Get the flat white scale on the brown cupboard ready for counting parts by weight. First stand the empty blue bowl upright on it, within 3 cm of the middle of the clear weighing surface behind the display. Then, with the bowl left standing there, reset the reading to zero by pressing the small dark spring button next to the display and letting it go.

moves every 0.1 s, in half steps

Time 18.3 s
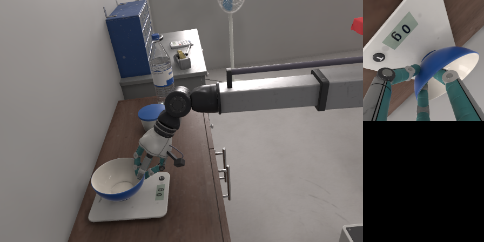C533 R454636398443580482424440475000t500486644i504500644m495502645e515587408

hold
Rt500524485m534485469
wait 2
R502498499500500500500
R500502500501500497500i465485465
R500506500503500493500
R500508500502500492500
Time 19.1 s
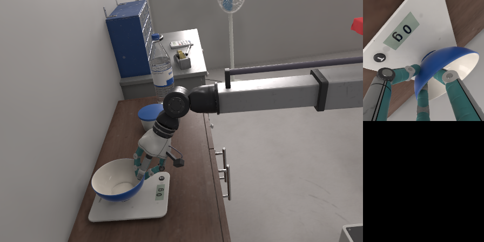C533 R454637398445582483422443475000t500486644i504500644m495502645e513587407

R502508499502500492500m535486469
R501504502501500494500
R500496500499500503500
R500496500m535485468
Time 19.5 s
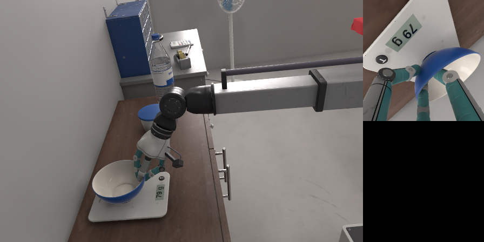C533 R454638398448584483420445474000t500487644i504501644m495502645e512587407

Ri465484464
hold
hold
Ri464484464
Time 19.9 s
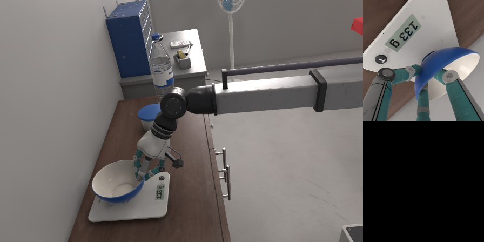C533 R454638398448584483421445474000t500487644i504500644m495502645e512587407

R500500500500500500500t500515492i474488479m525489481
Rt500504498i493497496m507497496
R500500500500500500500t500499500i500500501m500501500
R500500500i500500499
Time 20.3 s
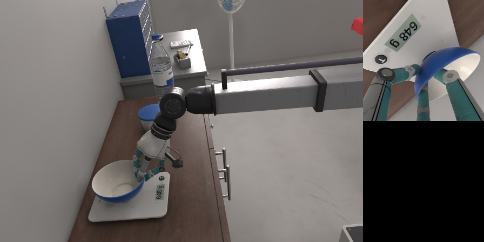C533 R454638398448584484420446474002t500485645i505502646m494503646e511587407

Ri500500499m500500499
R500496500499500503500t500499500i500499499m500499499
R500494500498500504500t500497500i502501499m497500499
R503492501497500507500t500490501i509506500m490504500
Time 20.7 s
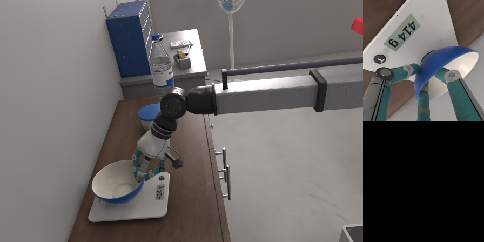C533 R454638398447583483421444474006t500483645i507502645m493505646e512587407

R507488503496500509500t500485501i516510500m482509500
R509484504496500512500t500484501i516511501m478512499
R510482505497500514500t500489501i513509502m478512499
R513478506495500515500t500495500m490506500
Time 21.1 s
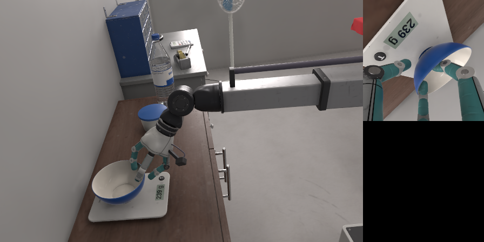C533 R455635398440578481426437476046t500466646i523513646m472516645e517587409

R521476510494500516500t500500501m500501502
R533478522495500515500t500502500m505498502
R540484526498500511500t500503500i501500500
R535492525
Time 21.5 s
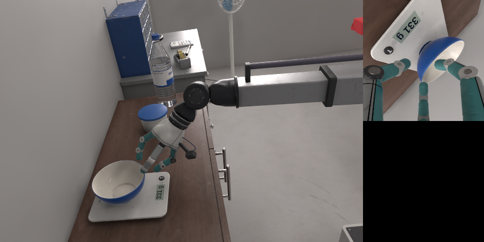C533 R460631401433571479432430478050t500466647i527516647m471517647e528587413

R522500519t500503500
R511502510t500502500
hold
R500500500
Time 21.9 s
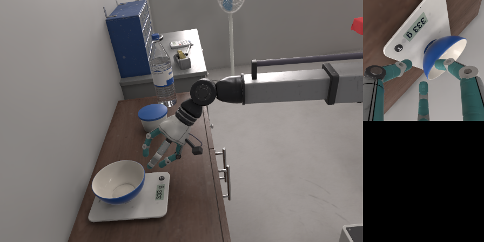C533 R465630405432571479433429478047t500469646i527515647m473516647e531587416

hold
hold
R500508500501502494500i499499500m501499500
R499516498502502489500t500504500i496498500m504497500
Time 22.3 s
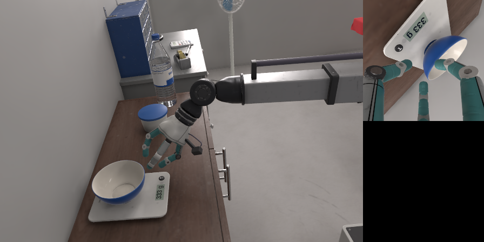C533 R465631405433572479432430478046t500469646i527515647m473516647e531587415

R499520498505500485500t500507500i493496500m507496500
R498522501506500484500t500510500i491495500m509495500
R497522499505500482500t500511500i490494500m510494500
R497522499504500483500t500510500i495497499m505497499
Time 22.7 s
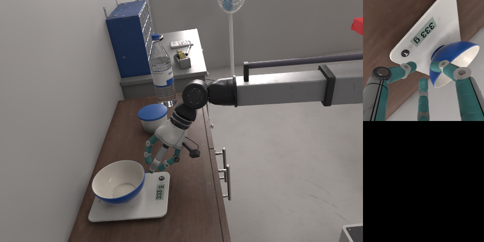C533 R464636405442580482424439476026t500479647i518510647m481511647e525587414

R500520500504500483500t500505500i494497499m505497499
R500518500506500484500t500502499i495497498m505497498
R498518501506500484500t500510495i484491492m516491492
R498516501505500485500t500501500i499500500m501500500
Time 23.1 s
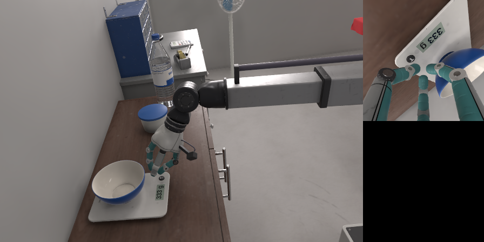C533 R464640405452587485418450474008t500487645i510506644m490506644e519587412

R500512500503500486500t500505498i495497497m505497497
R500510500502500489500t500510495i488493492m512493492
R499508498502500492500t500497502i504503503m496502503
R499506498503500493500
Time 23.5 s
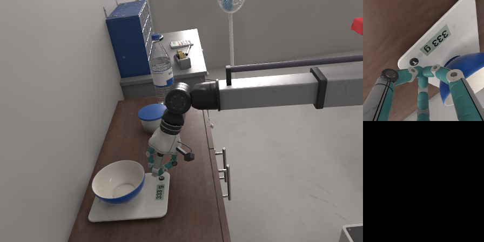C533 R464643405460591487414458473000t500491644i506503643m493503643e514587411

Rm494504504
hold
hold
Ri501500500
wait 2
R500502500
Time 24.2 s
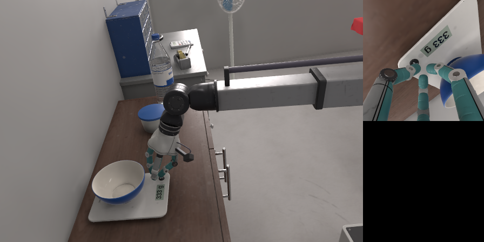C533 R464643405461591488413459472013t500486647i512507647m488507647e514587411

R500504500
R500506500
R501506502
R501508502
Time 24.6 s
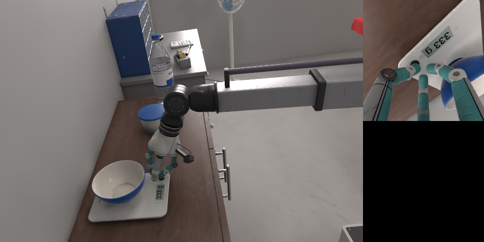C533 R464644405461591488413459472013t500486647i513507647m488507647e514588411

R500510500
R500510500
R500498500t500497501e500498500
Rt500495502
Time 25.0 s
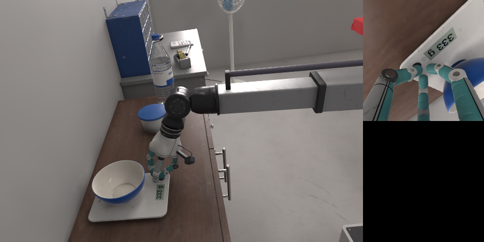C533 R465646405461591488413459472010t500490644i513507647m488507647e514589411

Rt500494503
hold
Rt500495502
hold
Rt500495502
R500490500e500490500
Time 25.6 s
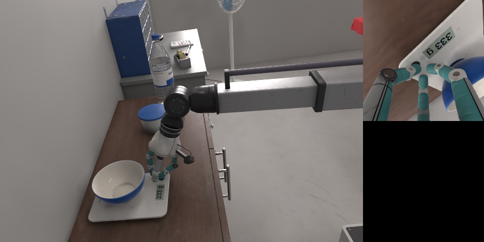C533 R464645405461591488413459472012t500486646i513507647m488507647e514589411

R500474500e500474500
R500458500t500496502e503462501
R500446500t500501500e506456501
R500440500t500503499e508454502
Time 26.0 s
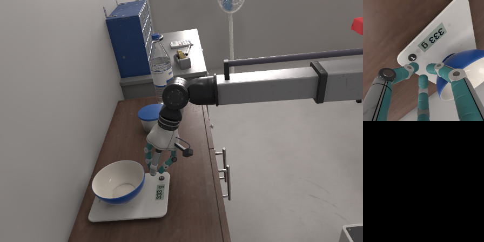C533 R464639405461591488413459472015t500482648i513507647m488507647e514581411

R500442500e508456502
R500446500t500502499e503456501
R500456500e494456499
R500474500e494470499
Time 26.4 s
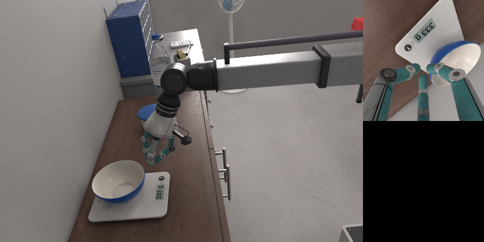C533 R464627405460591488413459472013t500485647i513507647m488507647e514571411

R500492500
hold
hold
hold
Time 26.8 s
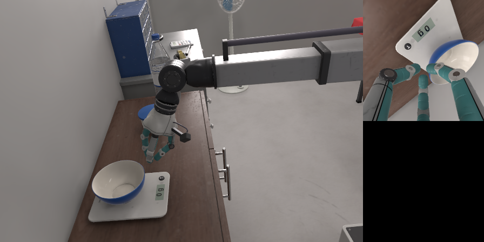C533 R464626405461591488413459472013t500485647i513507647m488507647e514570411

R517496504499500503500
R535494511499500506500t500496500i504502500m496502500
R554492518497500507500t500493500i507504500m493504500
R562490520496500509500t500490500i509505500m491506500
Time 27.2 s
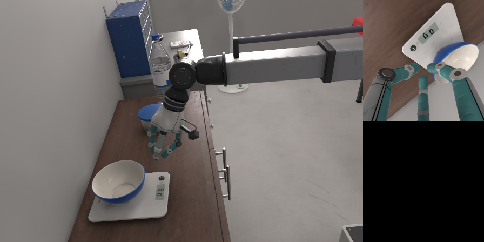C533 R471625407458590487414456473020t500482647i515509646m485508646e522570413

R562490520496502509500t500489500i510506500m490506500
R553490516497502507500t500489500i510506500m490506500
R538494511499500506500t500489500i510506500m490506500
R526496507t500489500i510506500m490506500
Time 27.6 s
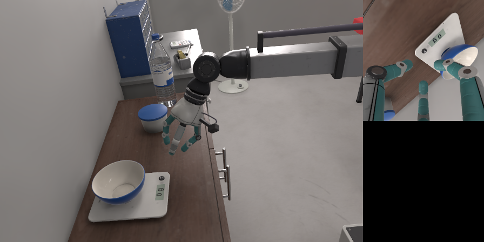C533 R482623410453587485417451474047t500468647i527516647m473516647e536570417

R512498504t500489500i510506500m490506500
Rt500489500i510506500m489506500
R500500500t500489500i510506500m489506500
Rt500489500i511506500m489506500
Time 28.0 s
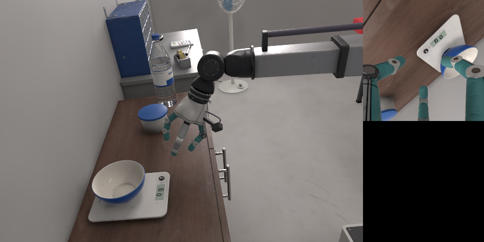C533 R484623411452587485417450474075t500454647i539522647m461523647e538570417

Rt500489500i511506500m490506500
Rt500489500i511506500m490506500
Rt500489500i510506500m490506500
Rt500489500i510506500m490506500
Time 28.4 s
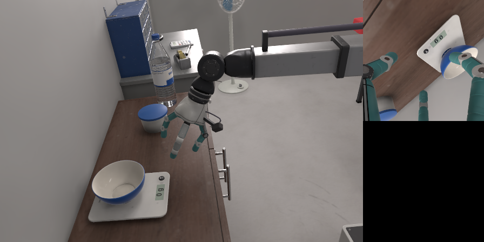C533 R484623411453587485417450474103t500440647i552530647m448530647e538570417

Rt500489500i510506500m490506500
Rt500487500i510506500m490506500
Rt500489500i510506500m490506500
Rt500491500i510506500m490506500
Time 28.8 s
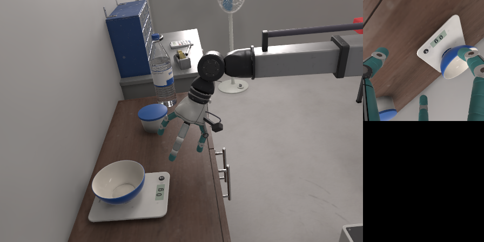C533 R484623411453587485417450474134t500425647i565537647m436537647e538570417

Rt500493499
hold
hold
hold
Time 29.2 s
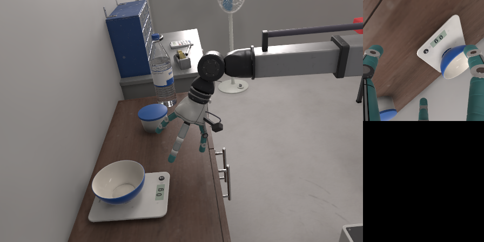C533 R484623411453587485417450474142t500418646i571541647m429541647e538570417

hold
hold
hold
hold
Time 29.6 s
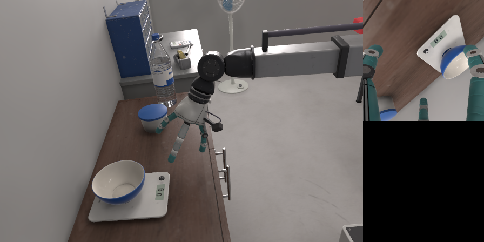C533 R484623411453587485417450474142t500417646i571541647m429541647e538570417

hold
hold
hold
hold
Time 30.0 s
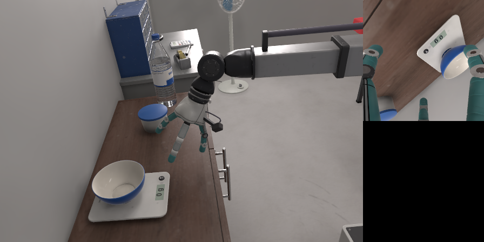C533 R484623411453587485417450474142t500417646i571541647m429541647e538570417

done
